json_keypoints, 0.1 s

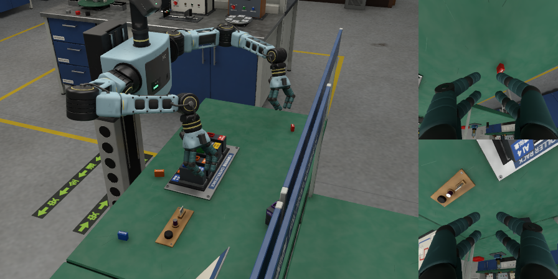R 453 -360 161, 34 -22 -91, 54 84 0, 26, tips 18 -21 131, 19 21 131, -19 21 131, -19 -21 131. L 578 258 107, 27 -32 -91, 75 66 -1, 25, tips 19 21 131, 19 -20 131, -19 -21 131, -19 20 131. Base. Camera 846 -1317 939, -31 78 -54, 93 36 -1
{"right": {"points": [411.6, -333.6, 271.0, 440.0, -379.5, 161.4, 465.0, -340.9, 161.4], "thumb": [18.3, -21.0, 131.1], "index": [18.6, 21.2, 130.9], "middle": [-18.6, 21.2, 130.6], "ring": [-18.6, -20.8, 131.0]}, "left": {"points": [545.4, 295.8, 216.4, 594.5, 272.5, 107.0, 560.5, 242.7, 107.5], "thumb": [18.6, 21.0, 130.8], "index": [18.6, -20.5, 131.0], "middle": [-18.6, -20.5, 130.9], "ring": [-18.6, 20.5, 130.8]}, "base": [0.0, 0.0, 0.000]}

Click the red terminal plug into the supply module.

{"right": {"points": [411.7, -333.7, 271.0, 440.1, -379.5, 161.4, 464.9, -341.1, 161.3], "index": [18.6, 21.4, 130.8], "middle": [-18.6, 21.3, 130.6], "ring": [-18.6, -21.4, 131.0]}, "left": {"points": [593.5, 289.9, 198.0, 637.6, 254.6, 89.7, 597.1, 233.4, 89.7], "thumb": [18.6, 21.2, 130.9], "index": [18.6, -20.8, 131.1], "middle": [-18.6, -20.9, 131.0], "ring": [-18.6, 20.8, 130.9]}}
